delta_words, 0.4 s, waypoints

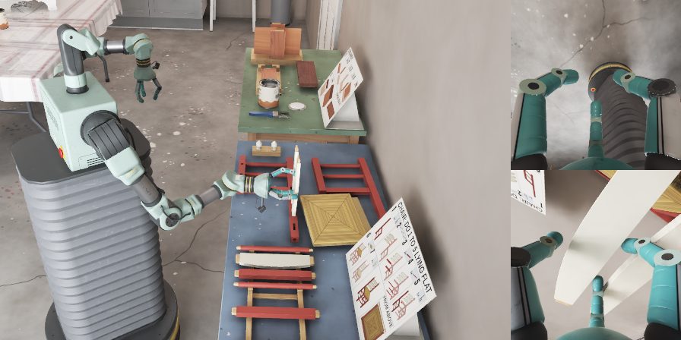R 171 1098 1534, 100 0 -7, 7 -1 100, 81, tips 0 -56 147, 37 25 146, -37 25 146. L -455 991 2051, 0 100 0, 100 0 3, 53, tips 0 34 147, 30 -17 146, -30 -17 146. Base. Camera 1244, 1 56 83, 100 -2 0

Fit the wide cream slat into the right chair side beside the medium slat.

R left 29 near 1 tipleft 1 open 7t500501500i510502500m490502500 L right 0 open 1t500500500i500500500m500500500 B500500500
